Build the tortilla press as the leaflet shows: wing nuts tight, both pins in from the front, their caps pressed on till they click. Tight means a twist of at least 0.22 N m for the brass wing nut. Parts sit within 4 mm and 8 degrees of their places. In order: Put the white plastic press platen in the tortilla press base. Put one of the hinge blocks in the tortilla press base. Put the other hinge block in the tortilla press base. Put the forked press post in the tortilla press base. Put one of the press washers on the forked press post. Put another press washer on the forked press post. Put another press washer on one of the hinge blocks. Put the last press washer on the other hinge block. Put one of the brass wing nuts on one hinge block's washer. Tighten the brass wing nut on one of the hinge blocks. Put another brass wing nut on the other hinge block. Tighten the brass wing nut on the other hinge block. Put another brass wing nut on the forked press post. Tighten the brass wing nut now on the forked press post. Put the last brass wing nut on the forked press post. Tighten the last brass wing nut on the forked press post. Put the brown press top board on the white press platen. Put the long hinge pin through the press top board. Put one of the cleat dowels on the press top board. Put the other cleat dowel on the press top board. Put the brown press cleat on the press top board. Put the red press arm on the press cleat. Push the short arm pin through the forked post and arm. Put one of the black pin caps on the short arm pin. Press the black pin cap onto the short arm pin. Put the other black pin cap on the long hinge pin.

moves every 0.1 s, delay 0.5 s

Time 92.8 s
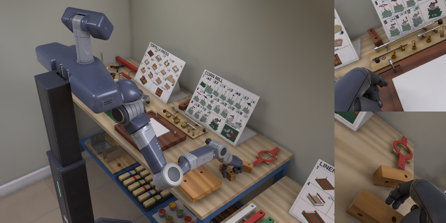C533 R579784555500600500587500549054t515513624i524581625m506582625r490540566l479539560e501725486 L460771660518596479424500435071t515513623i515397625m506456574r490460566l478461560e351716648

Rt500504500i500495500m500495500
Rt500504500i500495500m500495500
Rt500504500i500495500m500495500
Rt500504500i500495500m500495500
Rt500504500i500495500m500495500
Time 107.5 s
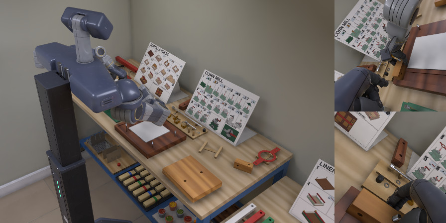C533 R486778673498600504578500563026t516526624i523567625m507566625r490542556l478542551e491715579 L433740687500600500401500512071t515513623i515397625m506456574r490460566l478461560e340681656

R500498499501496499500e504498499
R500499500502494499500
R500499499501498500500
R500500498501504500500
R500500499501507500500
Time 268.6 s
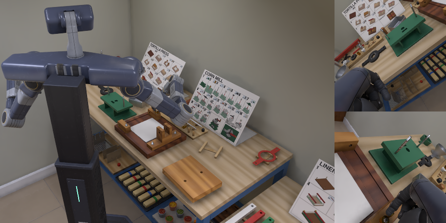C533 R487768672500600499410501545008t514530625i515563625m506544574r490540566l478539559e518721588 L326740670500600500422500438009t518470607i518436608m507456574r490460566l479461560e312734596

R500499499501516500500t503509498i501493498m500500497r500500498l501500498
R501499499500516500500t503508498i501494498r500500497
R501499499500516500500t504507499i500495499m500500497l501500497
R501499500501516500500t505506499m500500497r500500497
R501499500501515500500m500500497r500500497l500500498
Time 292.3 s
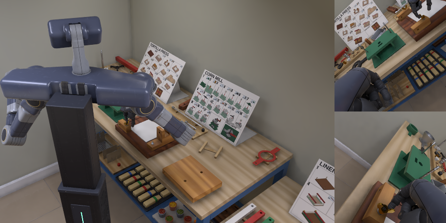C533 R451768638500600501439499579026t515519624i515577626m506544574r490540566l479539559e520730561 L340740634500600500421500439009t518470607i518436608m507456574r490460566l479461560e326734561

R501500488i501493499
R499500489i501492499
R496500490
R494500492i501494500
R492500494i501496500
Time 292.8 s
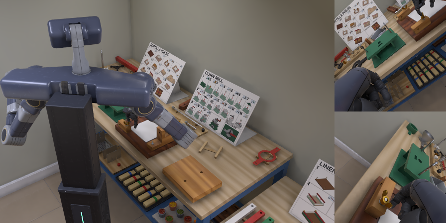C533 R454768634500600501439499579027t515519624i514578625m506544574r490540566l479539559e521730556 L341740634500600500421500439009t518470607i518436608m507456574r490460566l479461560e326734561

R490500497i501498500m500500501e498499506
R489500499
R490500502i501502501
R490500504i501503501
R492500506i500505501
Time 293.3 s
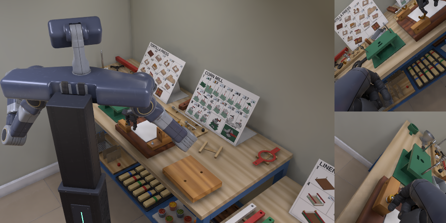C533 R452768630500600501440499580023t515519624i515571625m506544574r490540566l479539559e520732553 L341740634500600500421500439009t518470607i518436608m507456574r490460566l479461560e326734561

R493501508i500506501
R496501509i500507501
R499500510i499508501
R503500510i499508500
R506499509
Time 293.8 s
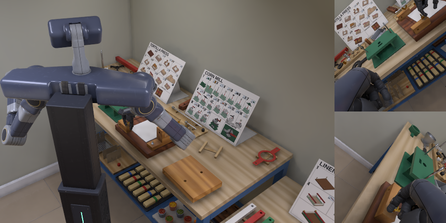C533 R448768632500600501439500580022t515519624i516569625m506544574r490540566l479539559e518732558 L341740634500600500421500439009t518470607i518436608m507456574r490460566l479461560e326734561

R508499507i498505500
R510499505
R511500503
R512500500
R512500497i499498500
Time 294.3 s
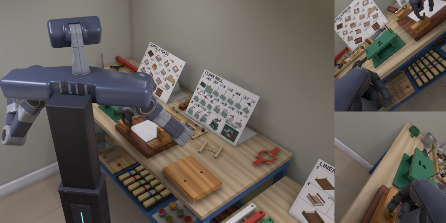C533 R447769637500600500439500579025t515519624i516575625m506544574r490540566l479539559e518731562 L340740634500600500421500439009t518470607i518436608m507456574r490460566l479461560e326734561

R511499495
R510499493i499495499
R508500491i500493499
R505500490i500491499
R503500489i501491499
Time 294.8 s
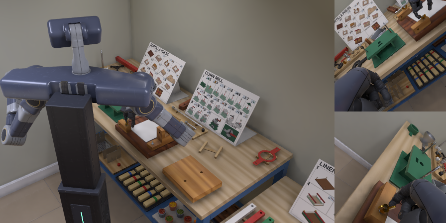C533 R451769637500600501439500579028t515519624i515581626m506544574r490540566l479539559e520730560 L340740634500600500421500439009t518470607i518436608m507456574r490460566l479461560e326734561

R500500489i501490499
R497499489i502491499
R494499491
R492500494
R490500497i501498501
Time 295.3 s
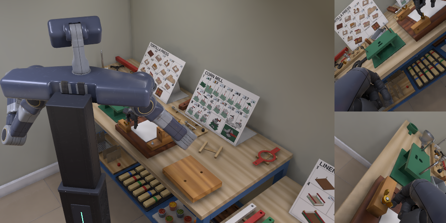C533 R454769634500600501439499579028t515519624i513580625m506544574r490540566l479539559e521731556 L341740635500600500421500439009t518470607i518436608m507456574r490460566l479461560e326734561

R490500499i501500501
R490500501i501502501
R491501503i500503501
R494501502i500505501
Ri500506501
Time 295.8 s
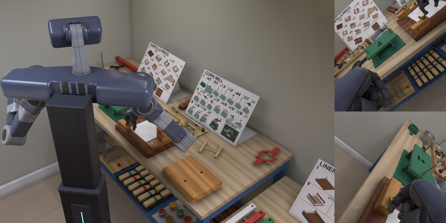C533 R451769630500600501439500580022t515519624i515569624m506544574r490540566l479539559e519732553 L341740634500600500421500439009t518470607i518436608m507456574r490460566l479461560e326734561

Ri500506500
R500500500i500506500
R500500501i499506500
R498500504i499506500
R496500507i499506500
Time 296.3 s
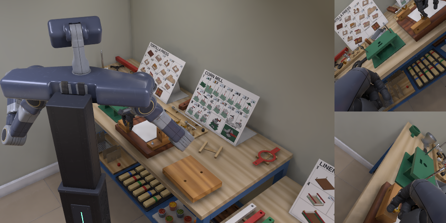C533 R448769631500600501439499579023t515519624i516570626m506544574r490540566l479539559e518733556 L341740634500600500421500439009t518470607i518436608m507456574r490460566l479461560e326734561

R497500509
R499500510i499506500
R502500510
R505499508
R508499507i499503501
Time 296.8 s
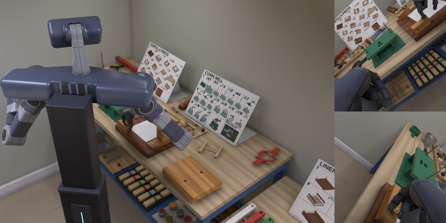C533 R447769633500600501439500579024t515519624i515573625m506544575r490540566l479539559e517733558 L341740634500600500421500439009t518470607i518436608m507456574r490460566l479461560e326734561

R509499505
R510500502i499501500e506496500
R511500500i500499500
R512500497i500498500
R512500495i500496500
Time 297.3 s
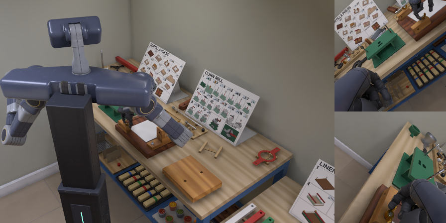C533 R447769637500600500439500579027t515519624i515578625m506544575r490540566l479539559e517731561 L340740634500600500421500439009t518470607i518436608m507456574r490460566l479461560e326734561

R510500493i499495499
R508500490i499493499
R506500489i500492499
R503500489i501491499
R500500488i501491499
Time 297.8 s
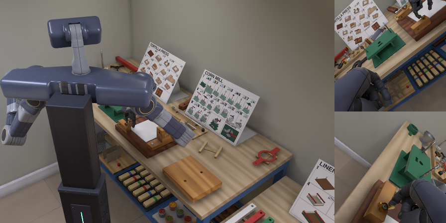C533 R452769637500600501439499579028t515519624i515581626m506544575r490540566l479539559e520730559 L340740634500600500421500439009t518470607i518436608m507456574r490460566l479461560e326734561

R497500489
R494500491i501494500
R493500493
R491500495
R490500497
